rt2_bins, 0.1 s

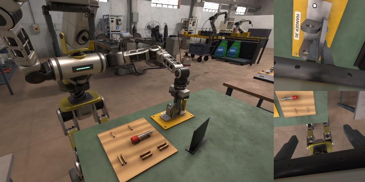R 392 -98 491, 0 0 -100, 0 -100 0, 110. L 499 388 94, 0 0 -100, 99 -13 0, 8. Base. Camera 891 -241 534, -70 57 -44, 63 78 2

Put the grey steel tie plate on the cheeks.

0 128 128 128 128 128 128 0 128 128 126 128 128 128 255 128 128 128
